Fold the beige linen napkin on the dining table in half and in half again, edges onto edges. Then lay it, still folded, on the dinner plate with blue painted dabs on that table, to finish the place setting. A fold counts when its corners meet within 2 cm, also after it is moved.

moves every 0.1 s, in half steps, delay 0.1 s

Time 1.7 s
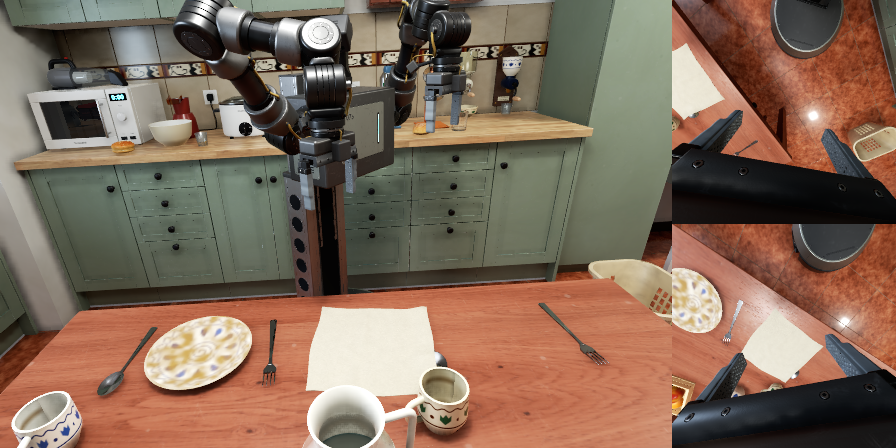C524 R494568431500600500568500573110e438484457 L564546491499600500568500573110e563471564

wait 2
R495500497500502498500
R488498493500504498500
R481498488499506496500
R473500482500508494500e466510504
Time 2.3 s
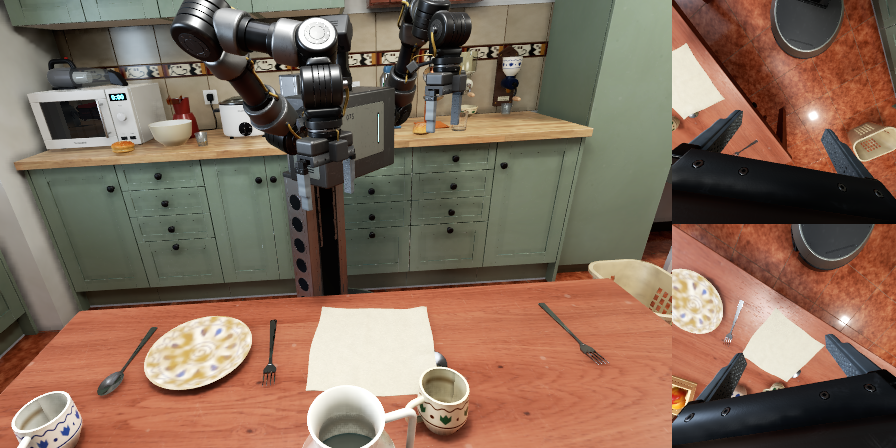C524 R493568430501600500569499572110e436484457 L564546491499600500568500573110e563471564

R465504478500510492500e456516505
R459506475499512490500e448522507
R452510475501514487500e440528507
R448516474500516485500e434536507
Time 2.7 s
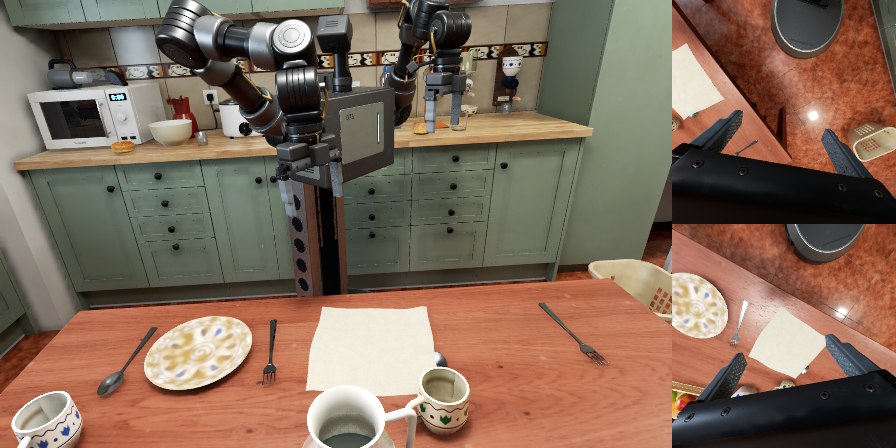C524 R485569426508600500574494567110e428487458 L564546491499600500568500573110e563471564

R446522475502516485500e433544505
R447532476504516484500e431554503
R449542478506514484500e432564501
R454554483506512482500e434574500
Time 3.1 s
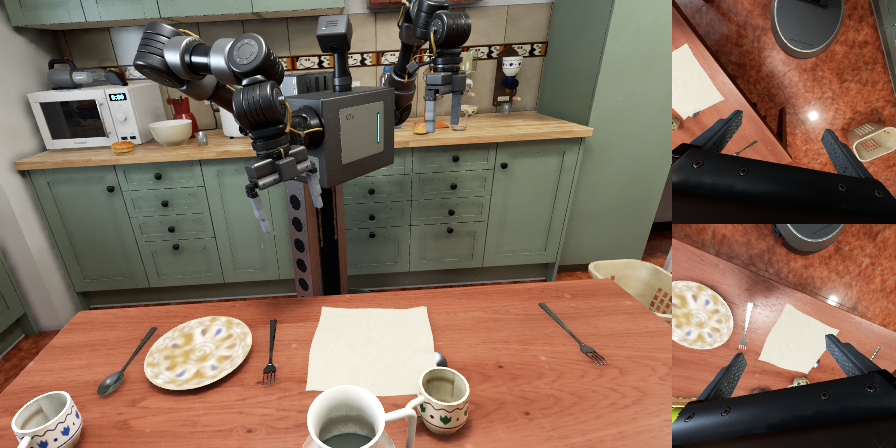C524 R474574421519598501580484557110e413496459 L564546491499600500568500573110e563471564

R462564489508512482500e438582499
R476572494510510483500e449590492
R489580499512506482500e461598485
R507586502512500482500e470604481
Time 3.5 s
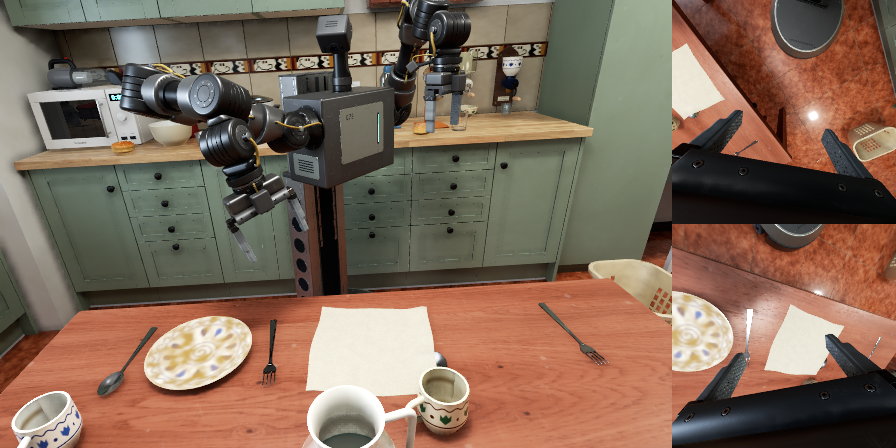C524 R467588418532595505581470550110e401513459 L564546491499600500568500573110e563471564

R524590506512496482500e485604475
R541592514513492484500e500604469
R558590518511488487500e521600462
R574582523510484489500e536596456
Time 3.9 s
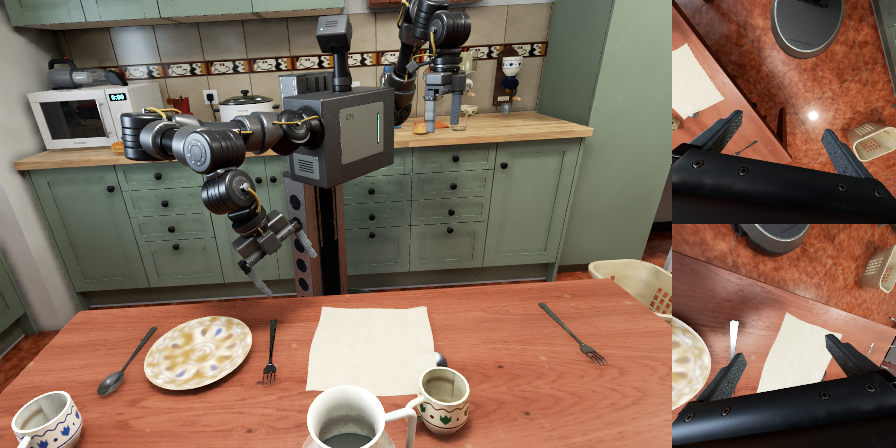C524 R473606420543589515575455549110e398535453 L564546491499600500568500573110e563471564

R587576527508480490500e548590455
R596566529504474491500e562580451
R601556530500470494500e576558450
R602544530497468497500e586538449 L500500502
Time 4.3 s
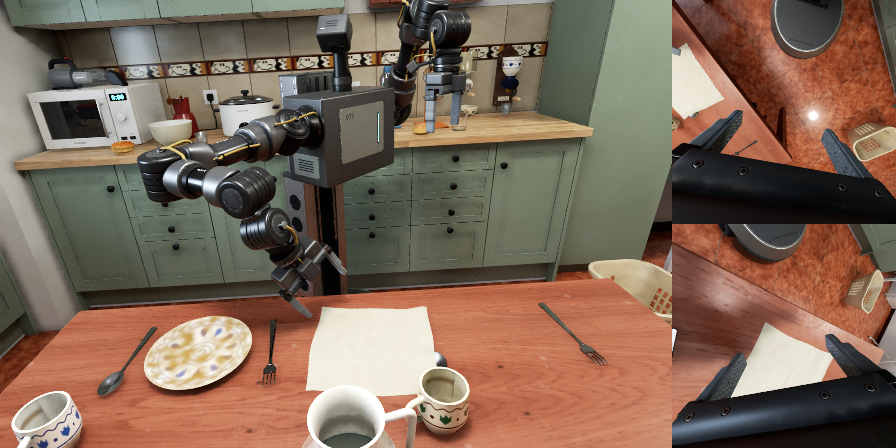C524 R489620425546585525565448556110e407553444 L564546490499600500568500573110e563471564

R598532529494468501500e593520452
R593526526488466503500e598512454
R588528523489466505500e601502460
R581526517487466505500e600490464
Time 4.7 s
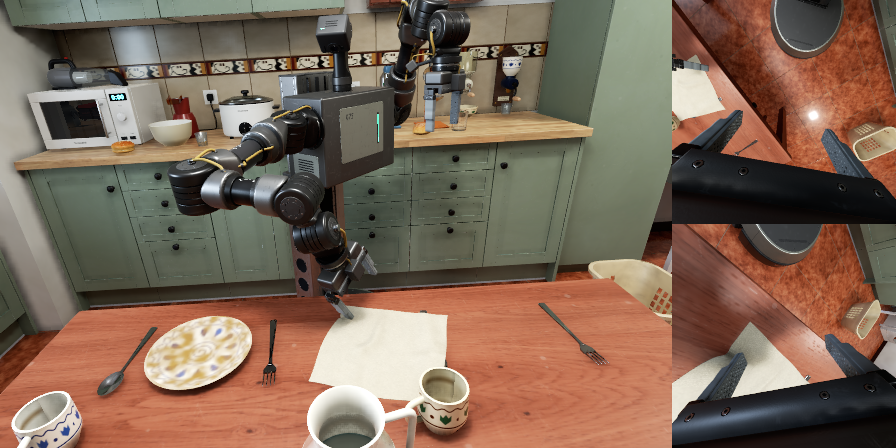C524 R510626431538588530548454575109e426558434 L564545491500600500568500573110e563471564

R568522509487466507500e593476474
R554514503485466508500e587468478
R542506495484468508500e578460482
R530494488482472511500e570454491
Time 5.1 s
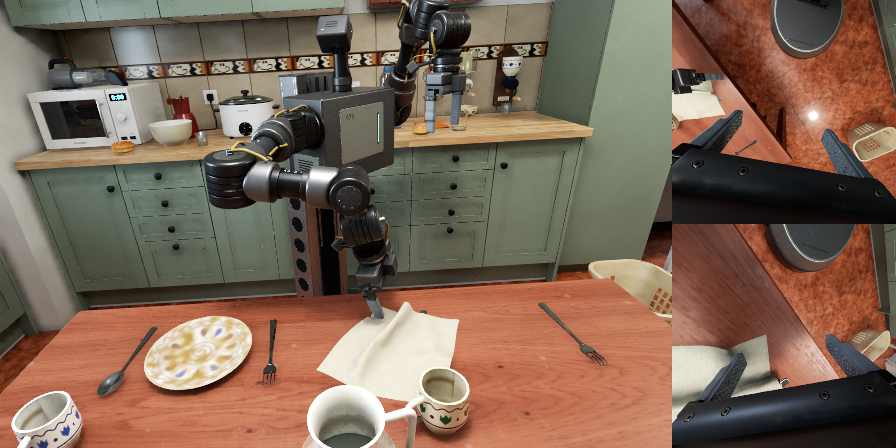C524 R523628432524594526531467589110e446553428 L564546491499600500568500573110e563471564

R520482481481476513500e563446494
R513476476481478513500e558444500
R508474473481482513500e548448502
R503474470480484511500e538450505
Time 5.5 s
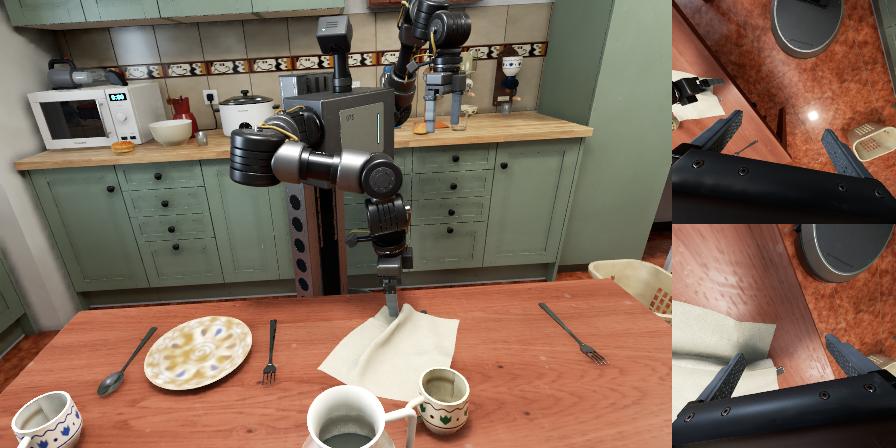C524 R527624428511598516518482597110e460542427 L564546491499600500568500573110e563471564

R499476471482486511500e533456506
R497476474484490510500e529460507
R498478478488492509500e529468507
R500482484489494507500e518474506
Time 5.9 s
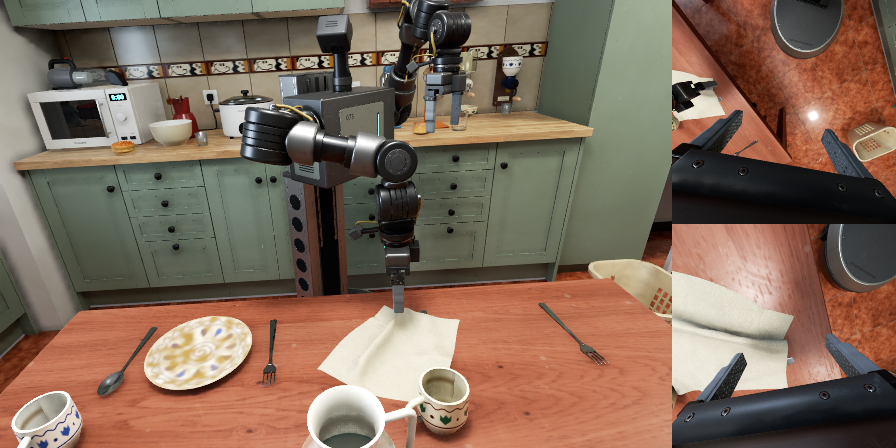C524 R527619422503600504510495599110e467533428 L564546491499600500568500573110e563471564

R499488488493496504500e514482505
R499494494497498503500
hold
hold
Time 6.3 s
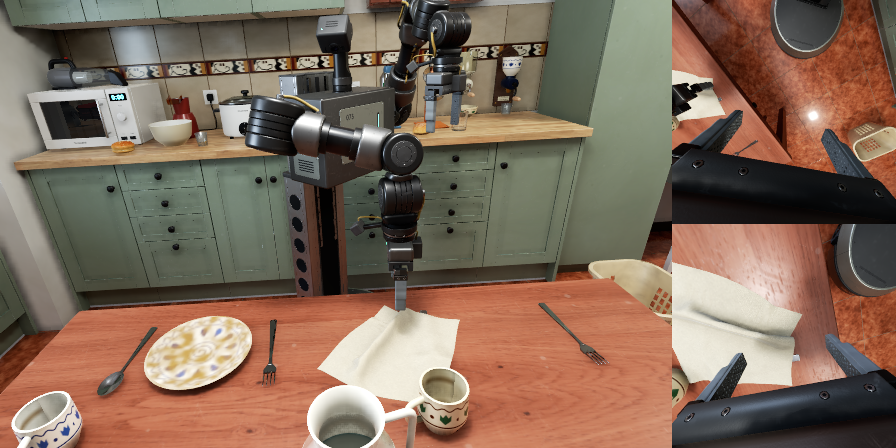C524 R527617420500600500507500600110e470529429 L564546491499600500568500573110e563471564

R490508502500514500460
R481518505498528500460
R476524504498536500460
R478524503500536500460
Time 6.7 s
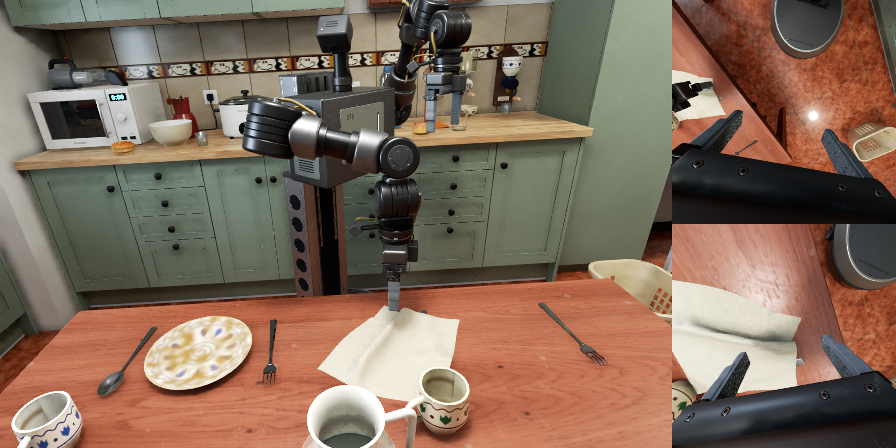C524 R525620420500600500520500598093e468530428 L564546491499600500568500573110e563471564

R480524503500536500460
R480526503500534500460
R483526504500534500461
R486526503500534498500
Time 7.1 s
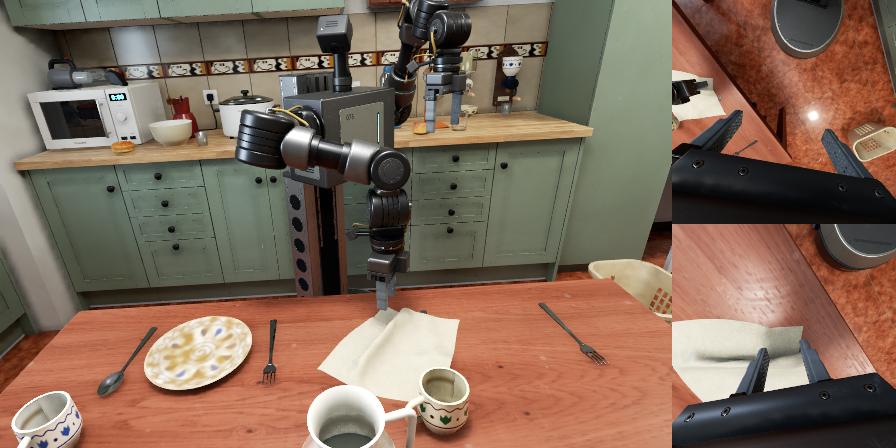C524 R520625421500600500544500590035e465535427 L564546491499600500568500573110e563471564

R490526502500528500500
R494528501500518500500
R498528500500510500500
R494528501500502500500
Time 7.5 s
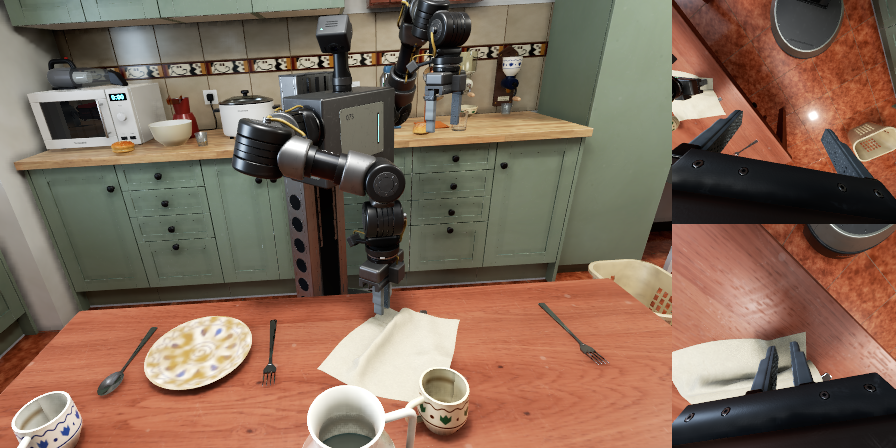C524 R519631421500600500559500581018e463539427 L564546491499600500568500573110e563471564

R476518504500486500500e479504499
R452508508500472500500e455496501
R438502508500466500500
R436502508500464500500
